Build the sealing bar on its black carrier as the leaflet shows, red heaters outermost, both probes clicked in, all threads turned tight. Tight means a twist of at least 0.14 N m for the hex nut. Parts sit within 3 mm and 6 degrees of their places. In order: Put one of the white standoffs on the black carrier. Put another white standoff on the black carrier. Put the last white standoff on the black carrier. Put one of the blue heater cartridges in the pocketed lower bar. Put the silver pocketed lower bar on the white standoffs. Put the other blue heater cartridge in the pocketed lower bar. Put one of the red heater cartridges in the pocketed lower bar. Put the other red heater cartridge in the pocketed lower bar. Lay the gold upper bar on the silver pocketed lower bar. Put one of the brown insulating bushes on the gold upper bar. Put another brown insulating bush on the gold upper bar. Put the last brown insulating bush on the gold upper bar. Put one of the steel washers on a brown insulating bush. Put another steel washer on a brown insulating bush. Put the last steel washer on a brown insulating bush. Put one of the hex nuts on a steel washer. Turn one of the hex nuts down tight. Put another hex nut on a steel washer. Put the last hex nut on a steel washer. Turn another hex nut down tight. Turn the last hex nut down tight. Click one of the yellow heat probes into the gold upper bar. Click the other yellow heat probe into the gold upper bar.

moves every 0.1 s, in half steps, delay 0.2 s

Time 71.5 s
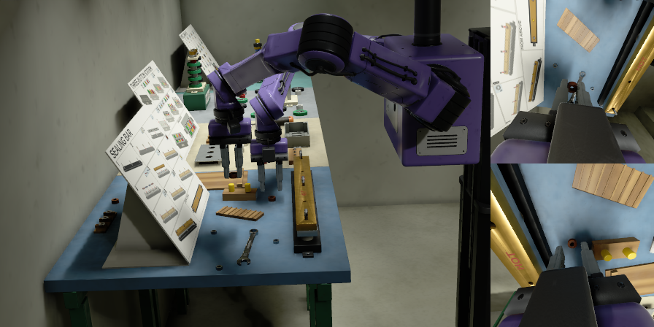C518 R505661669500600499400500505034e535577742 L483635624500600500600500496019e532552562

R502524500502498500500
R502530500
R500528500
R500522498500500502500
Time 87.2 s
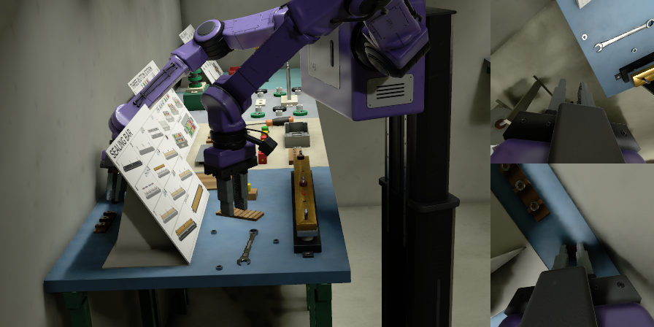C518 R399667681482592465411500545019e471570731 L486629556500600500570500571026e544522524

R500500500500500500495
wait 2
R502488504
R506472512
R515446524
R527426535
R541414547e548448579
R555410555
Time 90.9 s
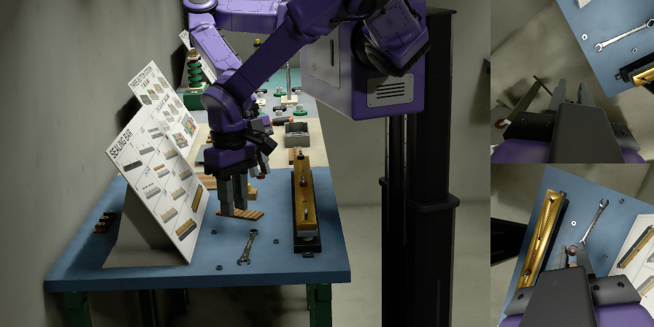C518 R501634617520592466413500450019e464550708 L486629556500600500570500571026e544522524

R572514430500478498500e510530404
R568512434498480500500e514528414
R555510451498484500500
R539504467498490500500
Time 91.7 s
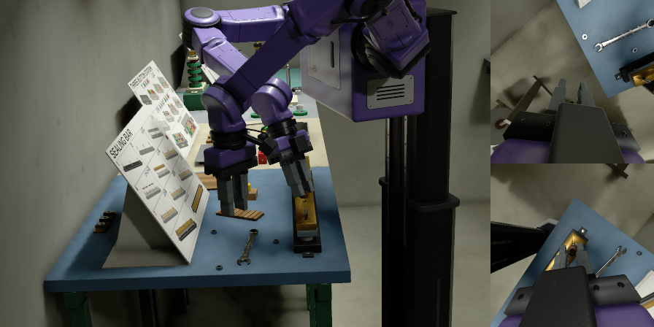C518 R522638596527592471427500432019e467556678 L486629556500600500570500571026e544523524

hold
R502506498
R502514498
R502524500
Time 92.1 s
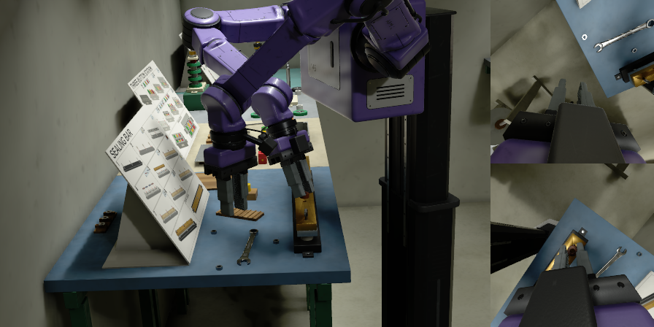C518 R523638596527592471427500432019e467556678 L486629556500600500570500571026e544523524

R502530500
R502530500
R500524500e502518496
R500522500e502522498
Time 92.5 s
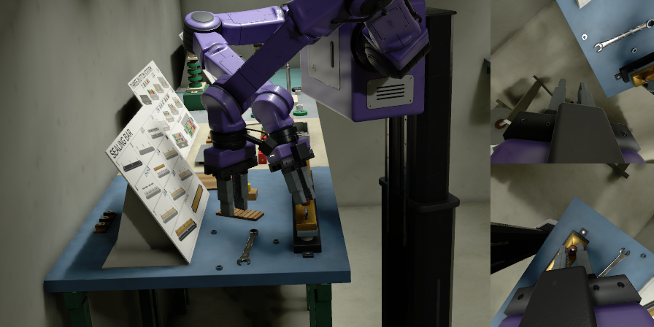C518 R523643596527592471427500432019e468558677 L486629556500600500570500571026e544523524

R500526500
R500528500
R500528502
R500518500
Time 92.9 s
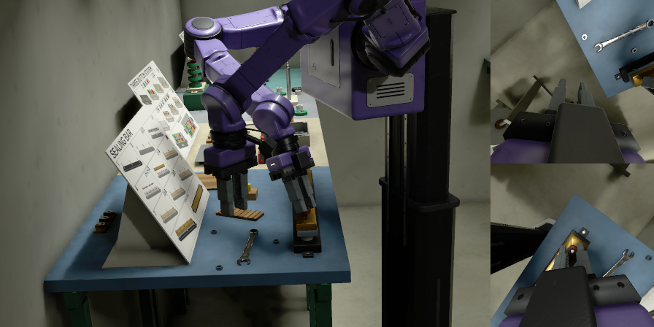C518 R523649596527592471427500432019e468563676 L486629556500600500570500571026e544522524

R500510500
hold
hold
R500502502500500500515
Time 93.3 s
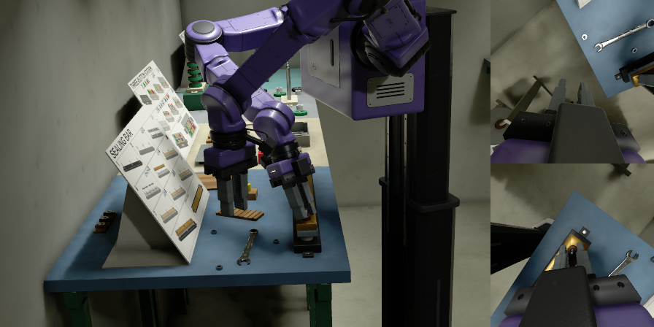C518 R523651596527592471427500432019e468564676 L486629556500600500570500571026e544522524

hold
hold
R500500500
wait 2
R500486500
R500470500
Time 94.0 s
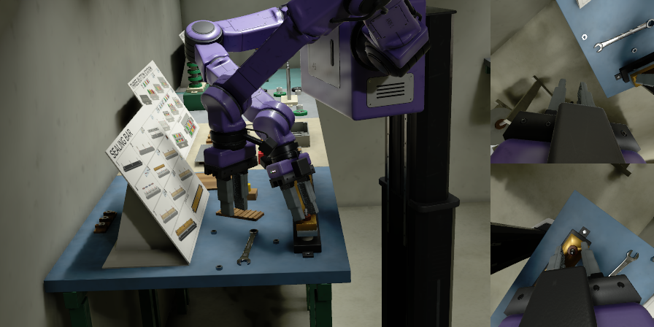C518 R523651596527592471427500432034e468564676 L486629556500600500570500571026e544522524

R498444502e496468508
R498426504502500500487e494458516 Le498498502
R492428508502504502500e494456518 Le502502500
R486442514502508502500
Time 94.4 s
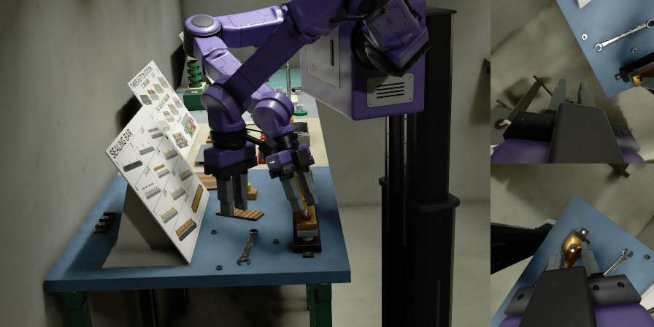C518 R523644596527592471427500432028e468560677 L486629556500600500570500571026e544522524

R473450529504518502500
R459450545508528504500
R442452564508536506500e496436570
R432456576508536506500e498444586
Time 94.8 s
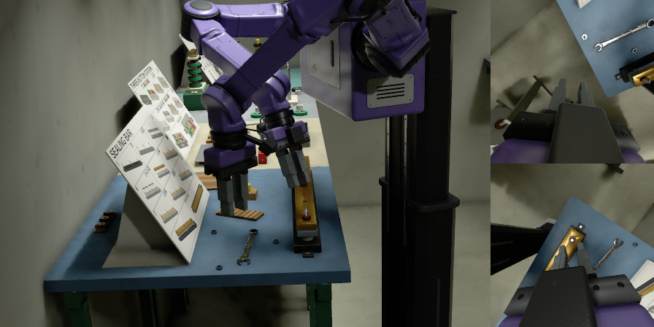C518 R519632600523593471421500438021e466551682 L486629555500600500570500571026e544522524

R428468582508532504500e500458596
R430478580508526502500e504470594
R444490565508524500500e506482578
R455494551508524500500
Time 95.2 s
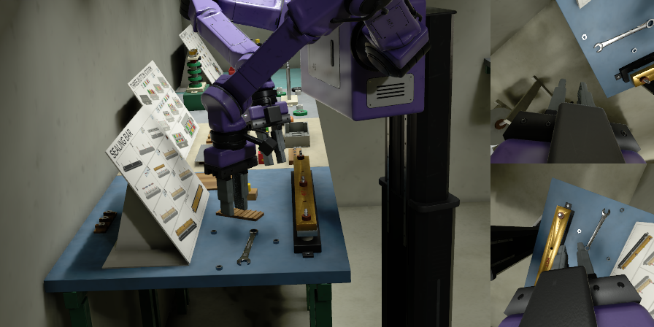C518 R506624614514595471410500457021e466540697 L486629556500600500570500571026e544522524

R459498547510530500500
R455498551512536500500
R451498557514540498500e515482548
R446498563514542498500e517486552
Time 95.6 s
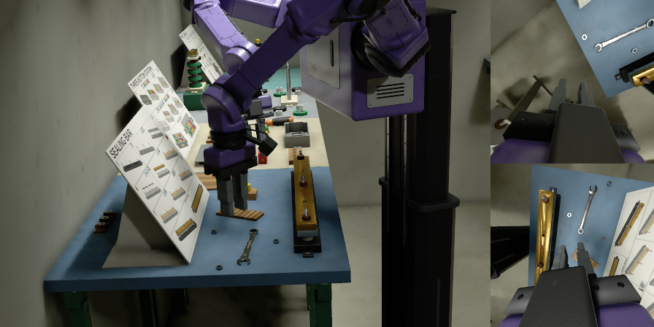C518 R497623624509596474403502474021e467537710 L486629556500600500570500571026e544522524

R444500567514542498500e519488554
R442502570514542500500e521488553
R440502572514542498500e523492555
R436502576514542498500e525496557
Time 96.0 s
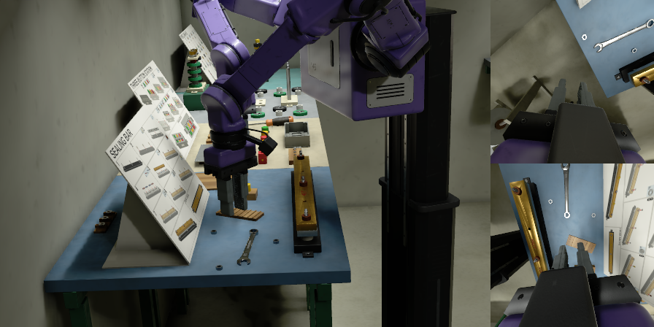C518 R486623636504598481400505502021e471534720 L486629556500600500570500571026e544522524

R432502580514542498500e527498557
R430504582514542500500e527500553
R430504584514542500500e527502549
R432504582514542500500e525502543
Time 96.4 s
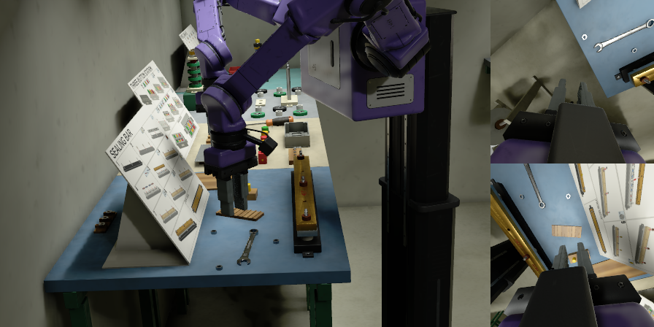C518 R474623651501599488405505530021e476533732 L486629556500600500570500571026e544522524

R436502578514540498500e523504535
R442504572512536498500
R455502555510526500500
R469502537506518500500
